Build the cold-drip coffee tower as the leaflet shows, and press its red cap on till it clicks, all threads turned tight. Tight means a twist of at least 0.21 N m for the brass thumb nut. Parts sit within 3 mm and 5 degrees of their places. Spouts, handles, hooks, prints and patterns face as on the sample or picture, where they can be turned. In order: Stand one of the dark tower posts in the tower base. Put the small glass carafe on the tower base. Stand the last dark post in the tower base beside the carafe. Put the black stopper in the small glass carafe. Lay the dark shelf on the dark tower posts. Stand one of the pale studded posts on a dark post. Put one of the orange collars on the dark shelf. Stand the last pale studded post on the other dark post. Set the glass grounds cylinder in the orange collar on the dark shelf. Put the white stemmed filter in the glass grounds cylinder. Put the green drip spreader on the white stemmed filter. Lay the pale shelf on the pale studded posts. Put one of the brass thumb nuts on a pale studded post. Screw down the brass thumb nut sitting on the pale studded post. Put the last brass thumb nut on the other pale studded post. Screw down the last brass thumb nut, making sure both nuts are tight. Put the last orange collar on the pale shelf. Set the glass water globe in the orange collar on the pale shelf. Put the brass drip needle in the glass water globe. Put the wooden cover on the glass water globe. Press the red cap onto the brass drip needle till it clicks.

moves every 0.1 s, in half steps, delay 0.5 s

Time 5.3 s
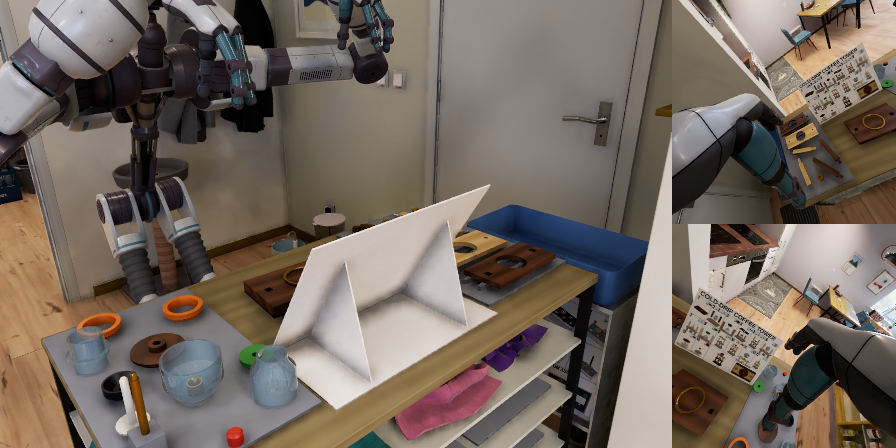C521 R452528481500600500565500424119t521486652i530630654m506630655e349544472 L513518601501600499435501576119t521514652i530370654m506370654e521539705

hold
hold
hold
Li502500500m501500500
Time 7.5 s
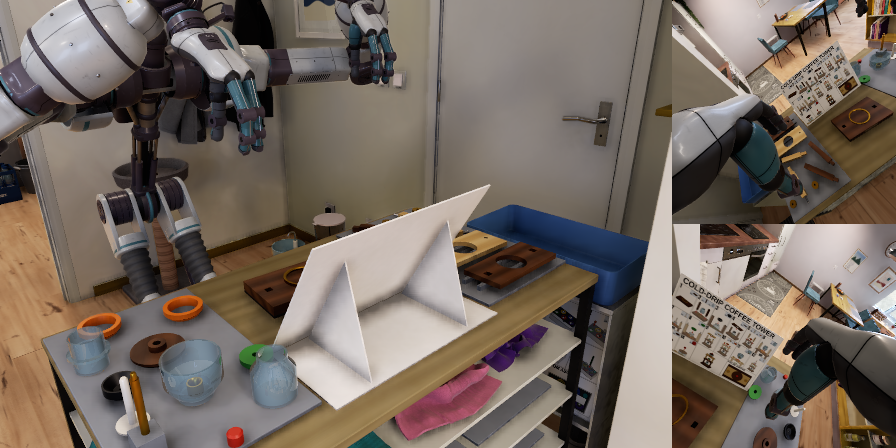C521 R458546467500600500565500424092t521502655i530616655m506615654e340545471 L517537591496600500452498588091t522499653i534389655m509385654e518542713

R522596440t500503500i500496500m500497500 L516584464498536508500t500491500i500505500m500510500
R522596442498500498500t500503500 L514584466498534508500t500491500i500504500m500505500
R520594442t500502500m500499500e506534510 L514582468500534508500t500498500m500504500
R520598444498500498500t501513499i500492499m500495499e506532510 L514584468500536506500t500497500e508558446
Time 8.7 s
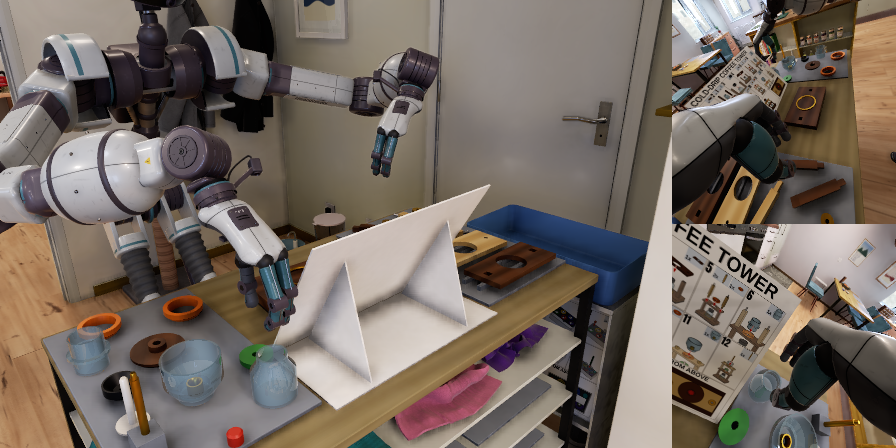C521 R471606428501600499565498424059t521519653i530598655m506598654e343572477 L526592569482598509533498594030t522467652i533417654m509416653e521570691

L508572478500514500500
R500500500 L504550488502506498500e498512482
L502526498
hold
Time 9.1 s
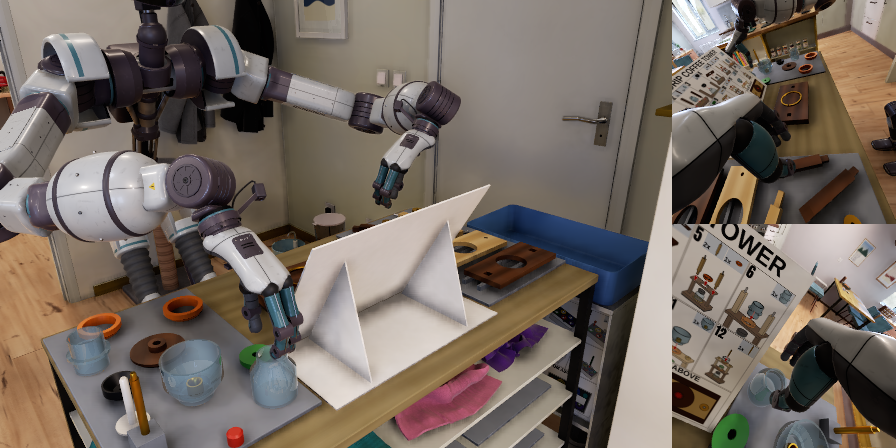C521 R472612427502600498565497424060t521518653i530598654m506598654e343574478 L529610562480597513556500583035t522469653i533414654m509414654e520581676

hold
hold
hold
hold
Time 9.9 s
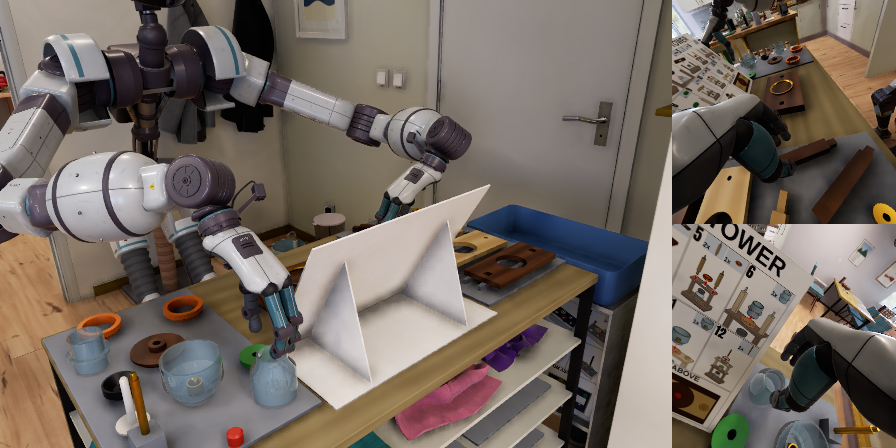C521 R472612427502600498565497424060t521518653i530598654m506598654e343574478 L530624559480597516563500578035t522469653i534414654m509414654e519585670

L500538500
L500528500t500498500i500501500m500502500
L500516500t500494500i500505500m500505500
L500508500m500505500
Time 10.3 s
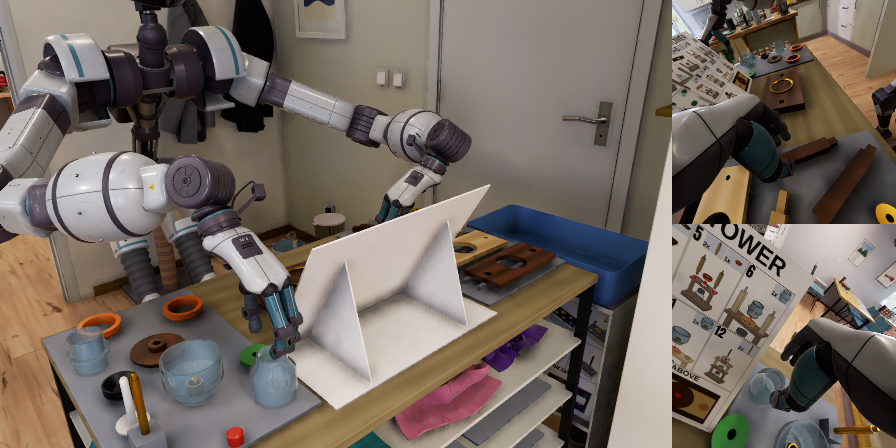C521 R472612427502600498565497424060t521518653i530598654m506598654e343574478 L530626558480597516563500578035t522469653i534414654m509414654e519586670

Lt500495500i500505500m500505500
Lt500496500i500505500m500505500
Lt500496500i500505500m500505500
Lt500501500i500505500m500499500
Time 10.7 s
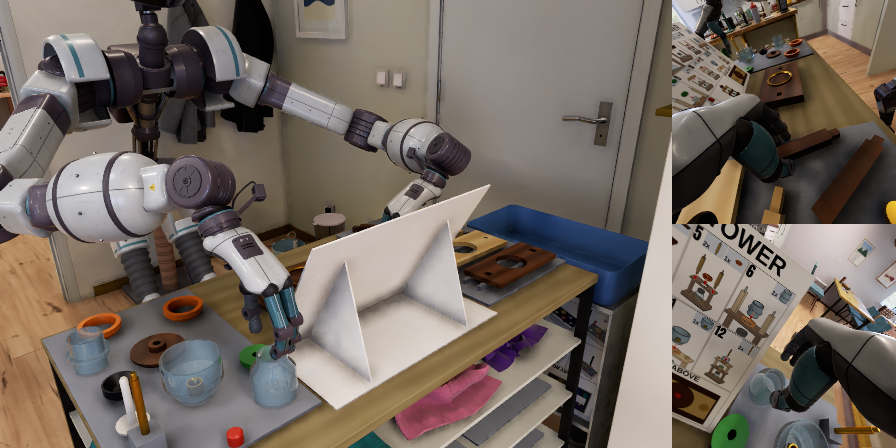C521 R472612427502600498565497424060t521518653i530598654m506598654e343574478 L531634558480597515563501578034t522469653i534414654m509415654e518589670

Lt501487496i499505498m500505498
Lt502473491i498511496m499511495
L500498500t504463485i498516494m499517493
L500484500
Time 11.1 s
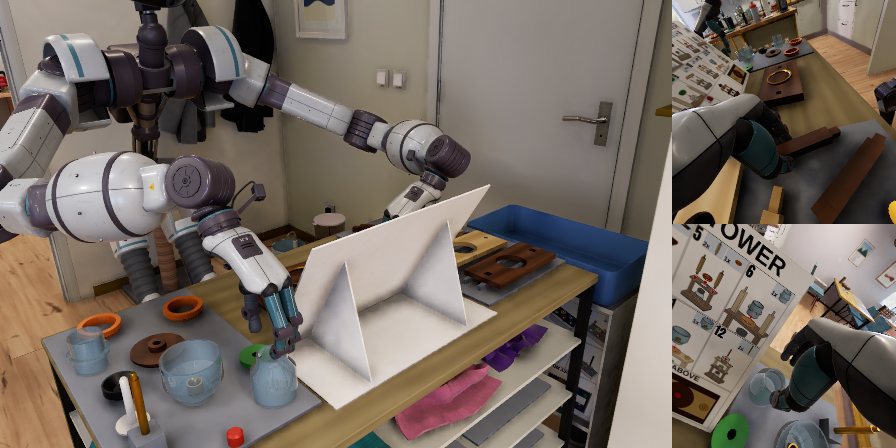C521 R472612427502600498565497424060t521518653i530598654m506598654e343574478 L530635558480597515563501578022t522463653i534420655m509421654e517589670

L498464498t504468487
L494438496496496498500t503475491i498513496m499513495
L486424494494492494500t503476492i497512496e510472524
L476424488490482488500
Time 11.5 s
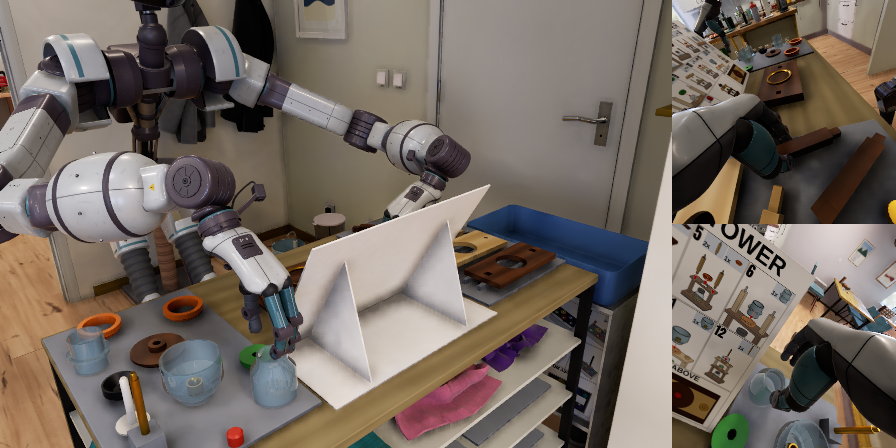C521 R472612427502600498565497424060t521518653i530598654m506598654e343574478 L531635558480597515563501578018t522461653i533422654m509422654e517589670

L468436482484476482500t503472490i498514495m498515494
L460450478482474480500t503469488i498516494m498516493
L456460476482472478500t504465486i498518494m499517493
L454468474484472476500
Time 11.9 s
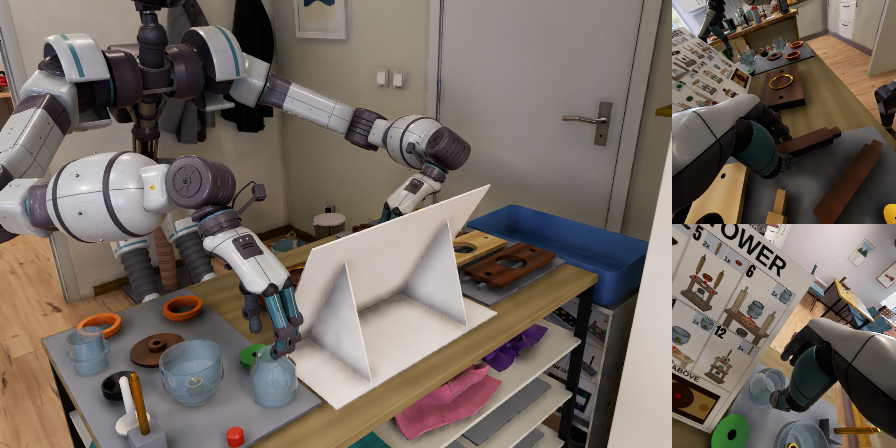C521 R472612427502600498565497424060t521518653i530598654m506598654e343574478 L530626557481597513561501579018t522460653i534422654m510422654e519585672

L452472472484474476500
L450476470486476474500m498517492
L446478468486478472500
L446480466486482468500
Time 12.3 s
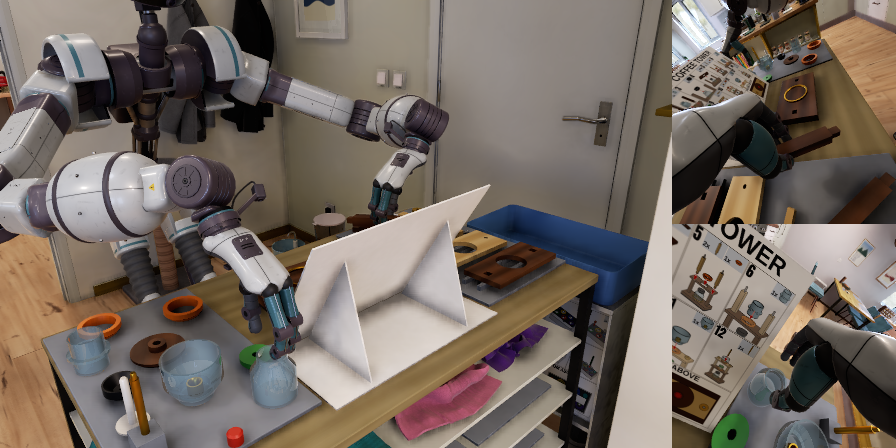C521 R472612427502600498565497424060t521518653i530598654m506598654e343574478 L523613553493600501547502588018t522460653i533422654m508422654e519582682

L446484466488486466500
L444486466488488466500
L444488466490492464500
L446490468490500462500
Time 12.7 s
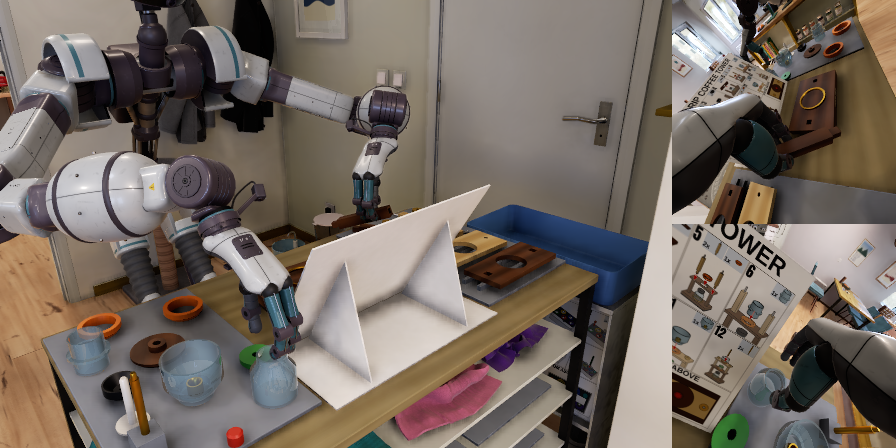C521 R472612427502600498565497424060t521518653i530598654m506598654e343574478 L514608547512599492530504595018t522460653i534423654m509422654e519581685

L446490466490506462500
L446492468492510464500t504468487i497516494m500516493e492524452
L446494468492514466500t504467487i497517494e492520456
L448494468490520468500t504468487m499516493e492518466
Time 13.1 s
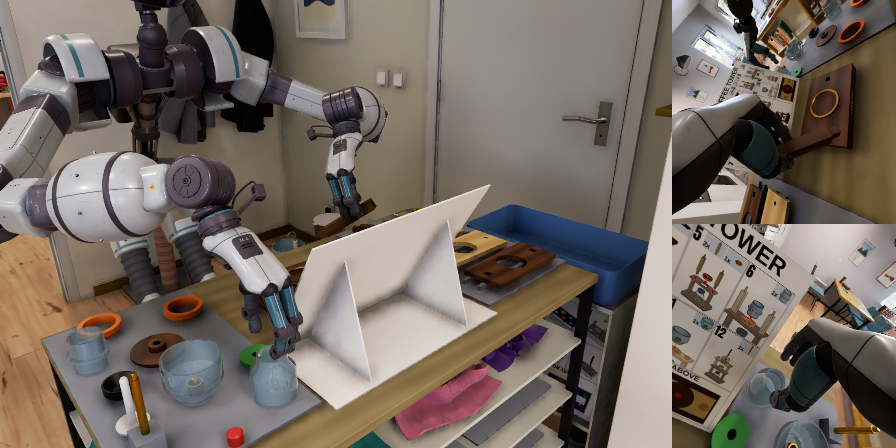C521 R472612427502600498565497424060t521518653i530598654m506598654e343574478 L504604539537592486521507597018t522460653i534422654m508422654e518586677

L448496468490524470500t503475491i498513496m499513495e492518474
L450496470490524470500t502476492m499512495e492514480
L450496470490526472500
L450500470490528476500i499513496
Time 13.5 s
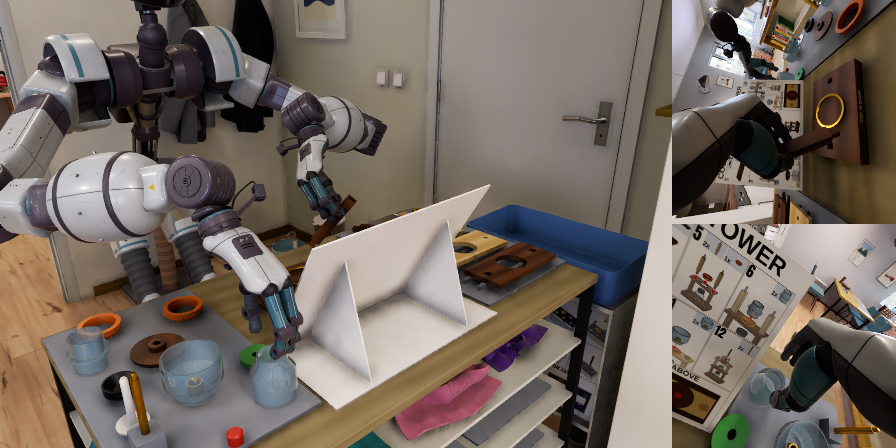C521 R472612427502600498565497424060t521518653i530598654m506598654e343574478 L495601533557580479526507596018t522460653i534422654m509422654e516591669

L452500470488530478500t503474491m499513495
L452500470486530478500
L452500470486532480500t503470489i498515495m499515494
L454504470486532480500t503467487i497517494m498516493
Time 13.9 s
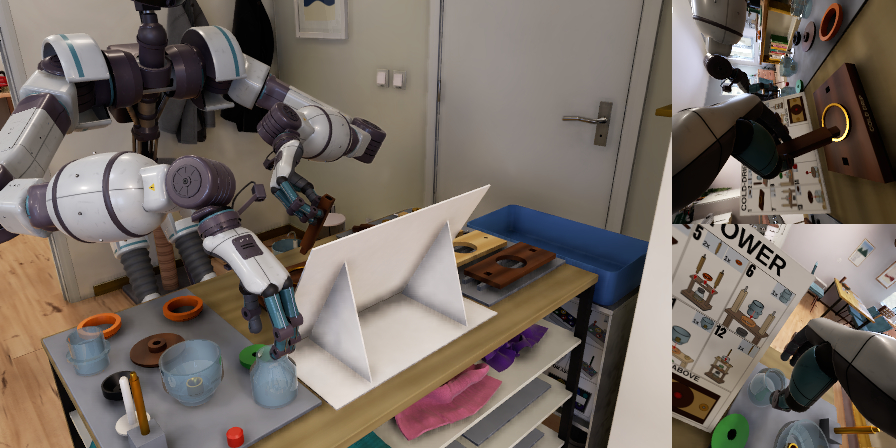C521 R472612427502600498565497424060t521518653i530598654m506598654e343574478 L483599525570561463544505590018t522461653i533422655m509422654e514595661

L454506468486530482500t504465486i497518493m498517492
L448514464486530484500
L446520462486528486500e492514488
L460534472490520490500e488520492
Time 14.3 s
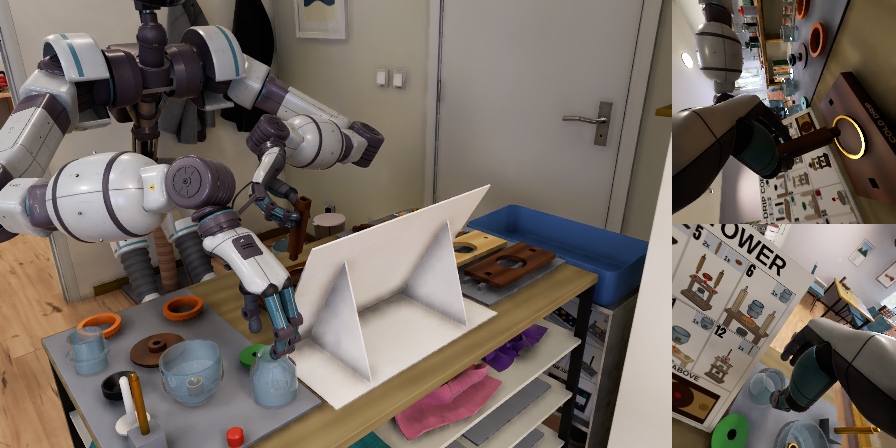C521 R472612427502600498565497424060t521518653i530598654m506598654e343574478 L473598517569545443562503578018t522461653i534422655m509422654e513597660

L476538484e486522498
L492528494e490516502
L498508498498502500500t503471489i498515495m500514494e498504502
Lt502476491i499512496m500512495
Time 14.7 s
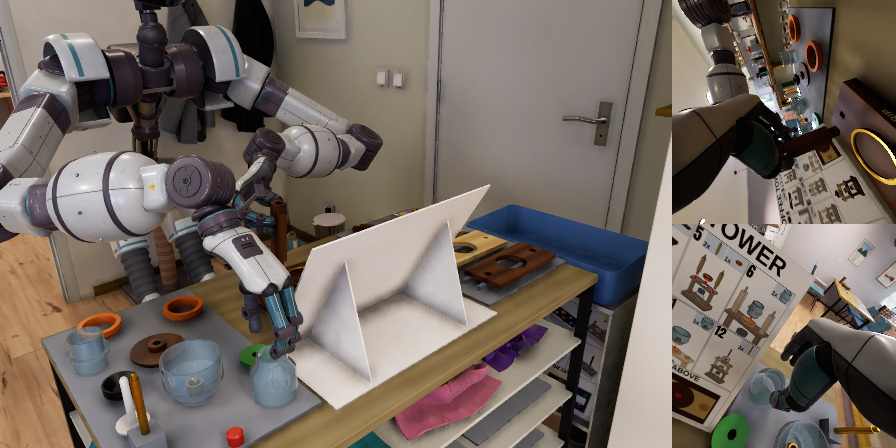C521 R472612427502600498565497424060t521518653i530598654m506598654e343574478 L462599509560530426578501563018t522461653i533423654m508423654e511600659

hold
hold
L504504500
L506506500502502500500
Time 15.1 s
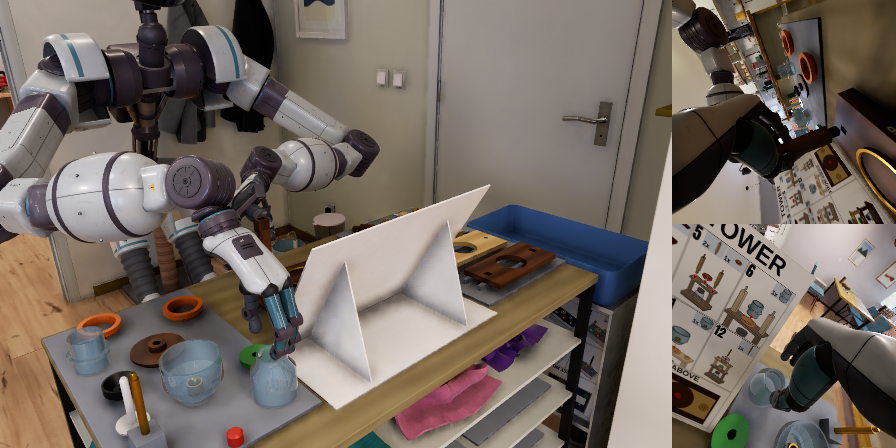C521 R472612427502600498565497424060t521518653i530598654m506598654e343574478 L457605506556525421581500558018t522461653i533423654m508423654e509603658

L504508500
L502506500
L500508500
L500508500
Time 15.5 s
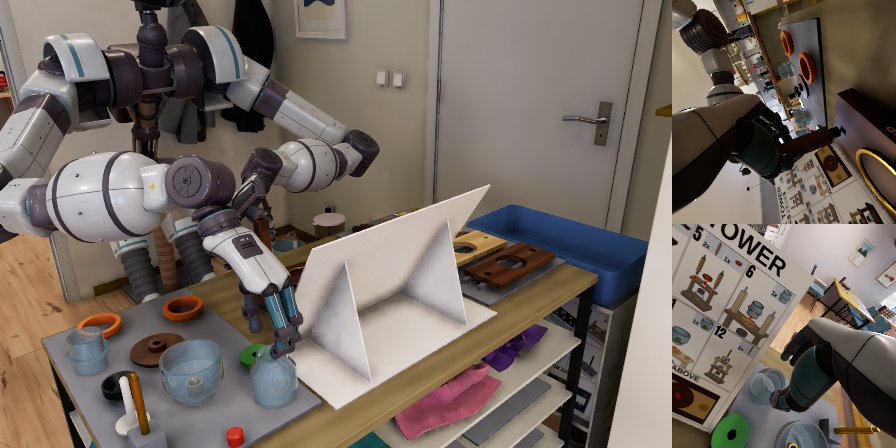C521 R472612427502600498565497424060t521518653i530598654m506598654e343574478 L457605506556525421582501557018t522461653i534423654m509423654e509603659

hold
Lt503473491i498513496
Lt503470489i497515495m499514494
Lt502475492i498512496m499512495
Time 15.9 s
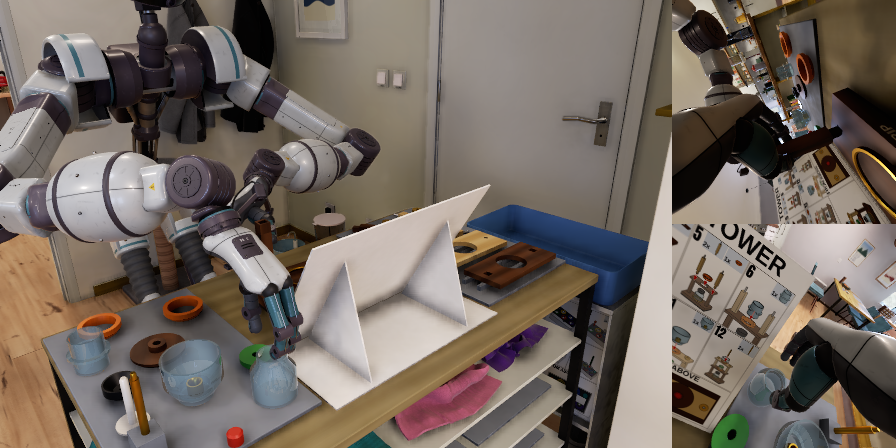C521 R472612427502600498565497424060t521518653i530598654m506598654e343574478 L458607506555525420582500557018t522461653i534423654m509423654e510603659

hold
L500506500
L500512500
L500514500t503473491i498513496
L502516500t504470489i498515495m499514494
L502518500t504467487i498517494m499516493
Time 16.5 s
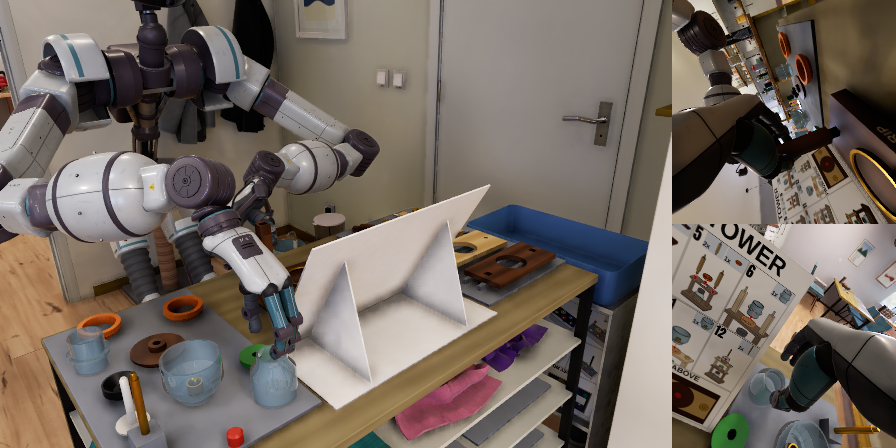C521 R472612427502600498565497424060t521518653i530598654m506598654e343574478 L458608506555525420582500557018t522461653i533423654m509423654e510603659

L502520500t505465486m499517493
L502522500
L502522498
L502522498
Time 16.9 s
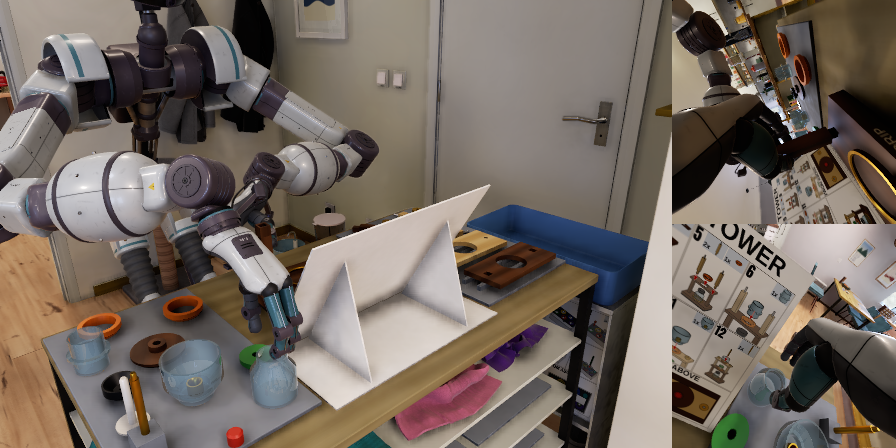C521 R472612427502600498565497424060t521518653i530598654m506598654e343574478 L458609506555525420582500557018t521461653i533423654m509423654e509604660

L504522500502500502500
L504518500
hold
hold
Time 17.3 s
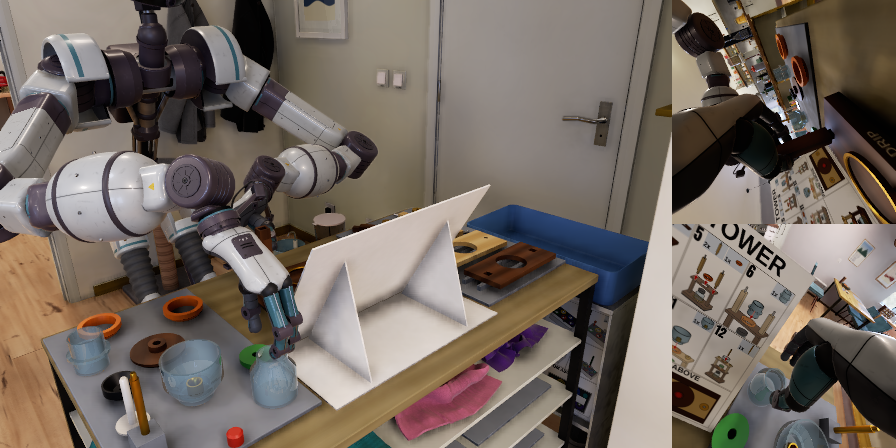C521 R472612427502600498565497424060t521518653i530598654m506598654e343574478 L457611506555525420582501557018t521461653i534423654m509423654e508606661

R502520498 L502508500502500500500t506473491i498513496m499513495
R502538500 L500502500500500500500t502491498i499505499m500505499
R502546500 L500500500t500501500i500499500m501500500
R502536498t500502500i500498500m500498500 Lm500499500
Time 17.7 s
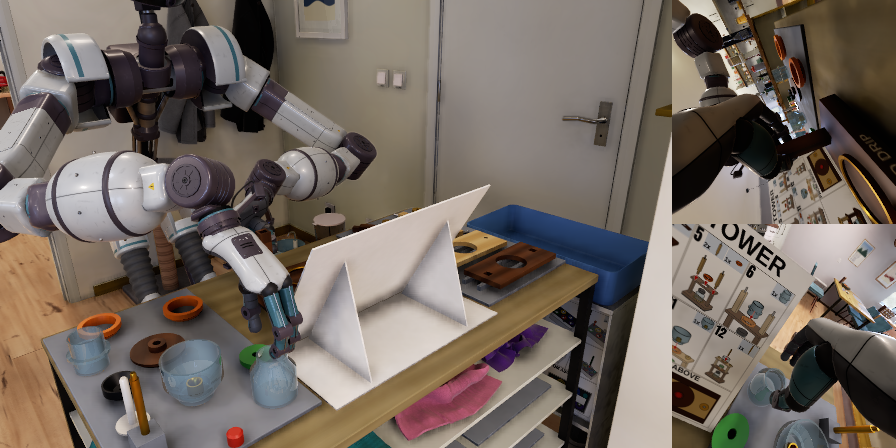C521 R472611427502600498565497424060t521518653i530598654m506598654e343574478 L458613506554525420583501556017t519461653i534423654m509422654e507607662

R500522500t500505500i500495500m500495500 Li500499500
R500510502t500509500i500492500m500492500 Lt500500499i500499500m500499500
R500502500t500511500i500490500m500490500 Lt500502500i500497500m500497500
R500502500t500501500i500497500m500498500 Lt501507500i500493500m500493500
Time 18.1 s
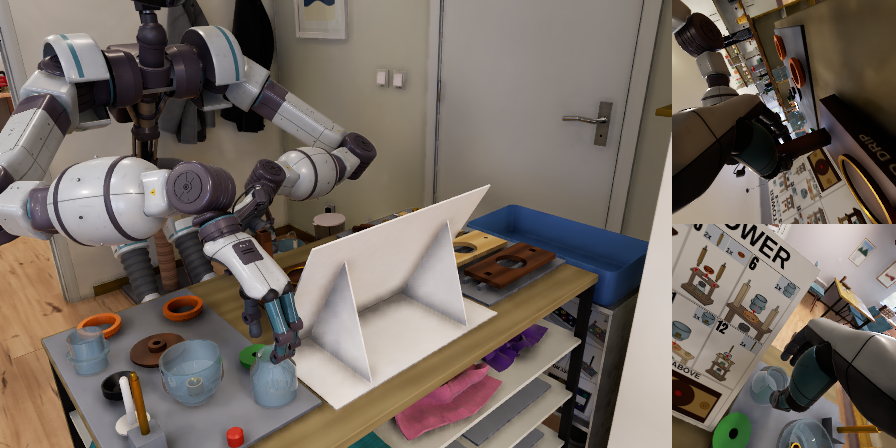C521 R472616427502600498565497424060t521518653i530598654m506598654e343576478 L458613506554525420583501556019t519461653i534422655m508422655e507607662

Rt500502499i500498499 Lt502508500m500493499
Rt501509498i500495499m500500499 Lt502505501i500497500m500496500
Rt501516497i500491498m500497499 Lt501501500m500499500
Rt501514498
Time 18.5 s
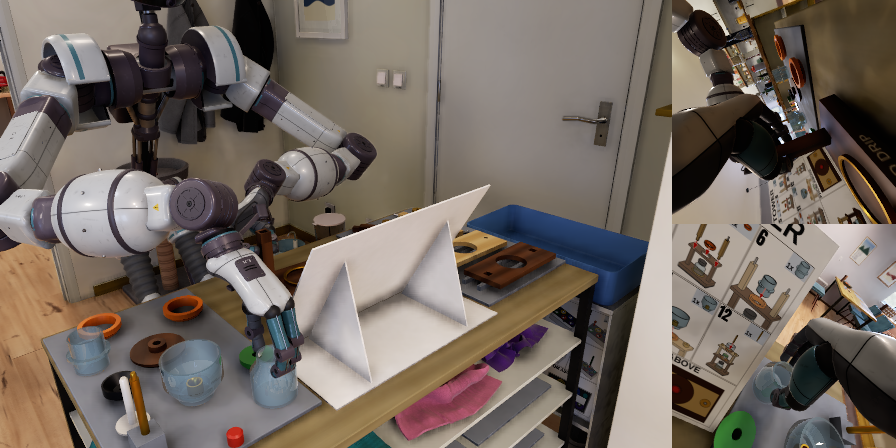C521 R472621427502600498565497424048t521524653i530592655m506592654e342578479 L458613506554525420583501556023t519463653i534420655m509420655e507607662

R500498500t501515497i500488498m500494499 L498500502
R500484500 L490496516
R500464500t502515497e500478492 L480494534
R500436500 L480490562502498502500
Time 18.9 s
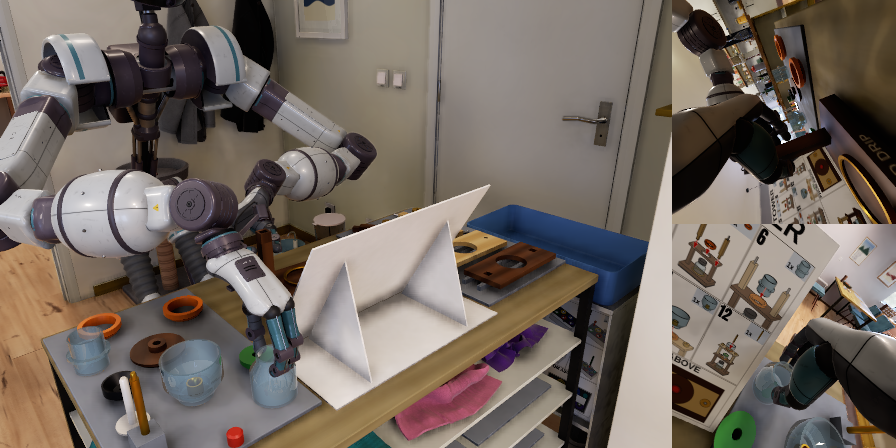C521 R472621427502600498565497424044t521526653i530591654m506591654e342579479 L458613506554525420583501556037t521471653i534414655m509413654e507607662

R500414502 L490488580504496506500
R500396502 L516490580510494514500
R500388504500498500500e508450486 L542496570516490524500
R500386504500496500500e510444486 L556498558520488528500
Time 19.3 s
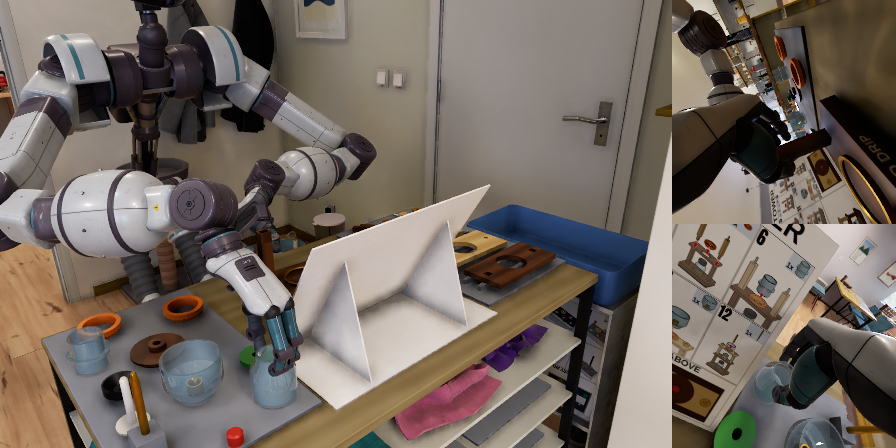C521 R472620427502600498565497424043t521527653i530590654m506589654e342578479 L457613507554525420583501556035t521470653i534414655m509413655e507607663

R500386504500496502500e512446488 L558500550522488530500
R500386506500496502500e516448490 L558498546522488530500
R502386510500496500500e518448492 L558500546522486530500
R502384514500496500500e518446494 L560498546522486530500
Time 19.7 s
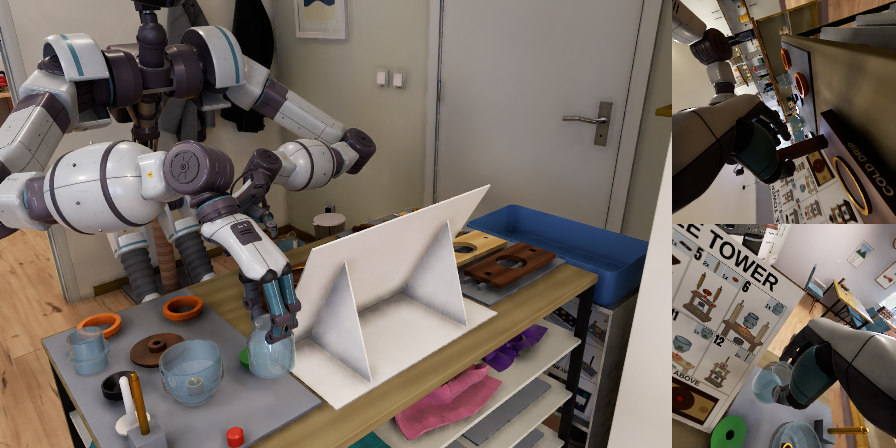C521 R472600427502600498565497424042t521527653i530590654m506589654e343568476 L457611524555533423581504559035t521470653i534414655m509413655e509601678

R502386520500496500500e520446494 L560500546522488530500
R502390526500496500500e520448496 L562502544522488530500
R502392534500496500500e520448498 L562502542522488530500
R504400552502496500500e520452500 L562500542522488528500
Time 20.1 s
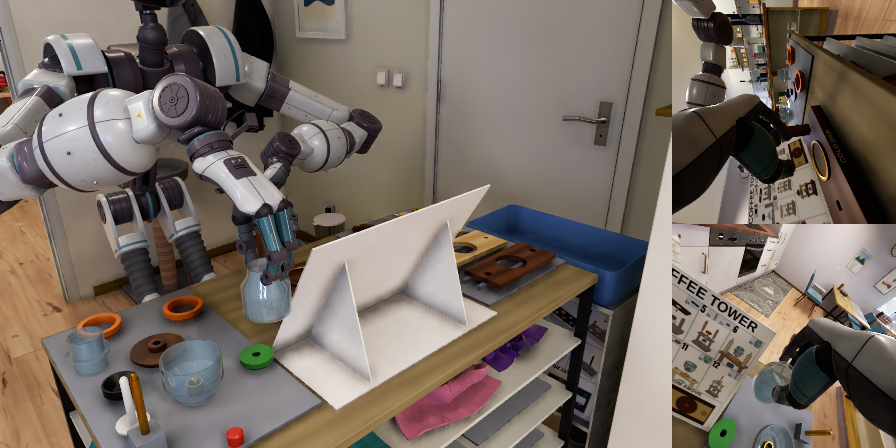C521 R472577429502600497568497426042t521527653i530590654m506589654e346557474 L468612535551555434573511567035t521470653i534414655m509413655e515586689

R504414570502496502500e518458500 L562504542522488530500
R506430586500494502500 L562504542522488530500
R508444598 L564502542522486530500
R508464606500496500500 L564502542522486530500
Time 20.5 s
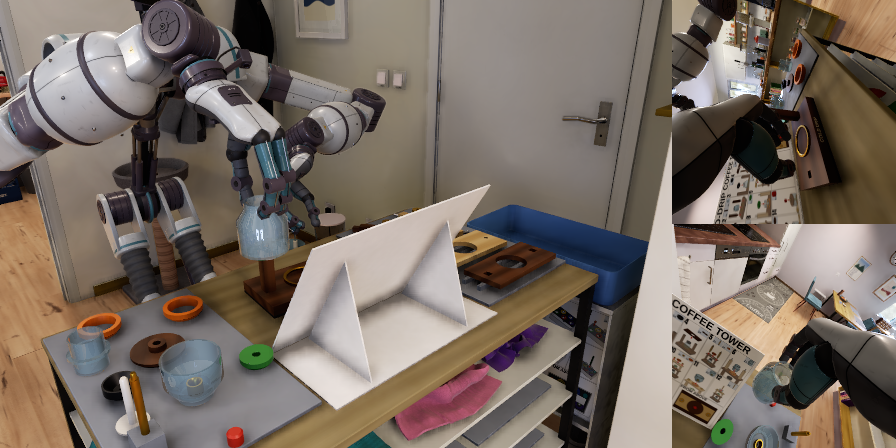C521 R472553433502600497570496428042t521527653i530590654m506589654e350546473 L481613545542575449564515575035t521470653i534414655m509413655e518571698

R506484612502496500500 L562504542522488530500
R506498614502494500500 L562506542522488530500
R508502614e522498506 L562506540522488530500e500476510
R510506614502496502500e526496506 L564508542522488530500e500482506
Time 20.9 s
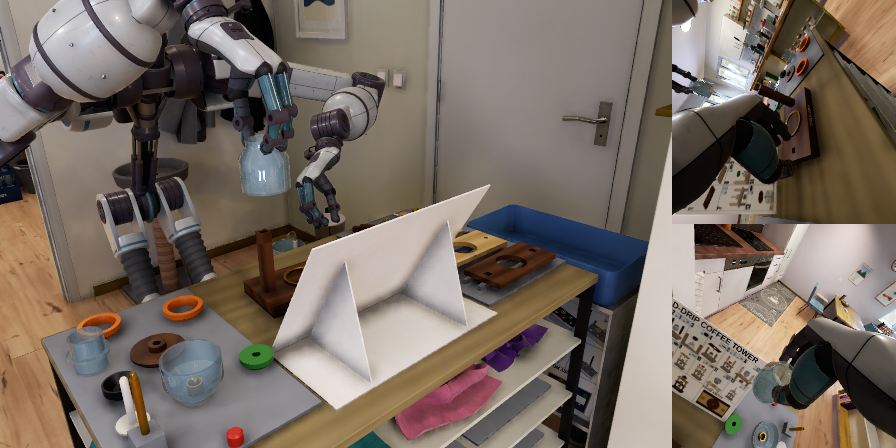C521 R473536449502600498572497431042t521527653i530590654m506589654e354539473 L493614555529589464554516583035t521470653i534414655m509413655e518561706

R508510614502496502500 L564508542522488528500
R508526610502494502500 L562512542522486528500
R508542604 L564512542522486528500
R506564592502496500500 L568516546522488528500
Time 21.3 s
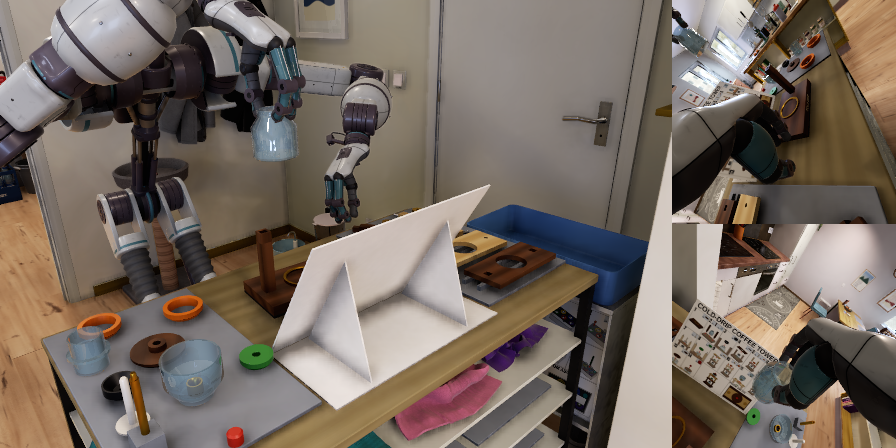C521 R474532472503600497574496433042t521527653i530590654m506589654e357540474 L506615564510598481543513589035t521470653i534414655m509413655e517556710

R506578582502494500500 L568522546518490524500
R504592562e502550506 L554528536512494514500
R502602544500496500500e490554504 L532530524506498506500
R500610530500496500500e484560504 L512520510
